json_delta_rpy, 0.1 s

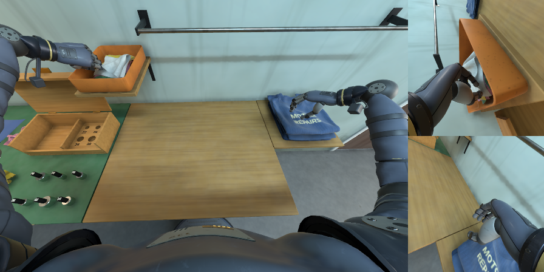R 536 -442 1022, 11 17 -98, 74 65 19, 37, tips 15 21 125, 21 72 126, 4 72 125, -12 73 122, -28 76 109. L 708 423 1153, 70 14 -70, -14 99 5, 4, tips 15 -33 124, 16 -61 125, 7 -44 72, -10 -40 64, -21 -39 57. Base. Head -3 54. Camera 123 -4 1453, 58 -3 -81, -5 -100 0

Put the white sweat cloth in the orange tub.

{"left": {"position": {"x": -4.3, "y": 1.7, "z": 0.6}, "grip": 0.11, "thumb": {"thumb_x": -0.1, "thumb_y": 2.1, "thumb_z": -0.7}, "index": {"index_x": -0.2, "index_y": -2.5, "index_z": -0.8}, "middle": {"middle_x": 0.0, "middle_y": -1.1, "middle_z": 0.0}}}
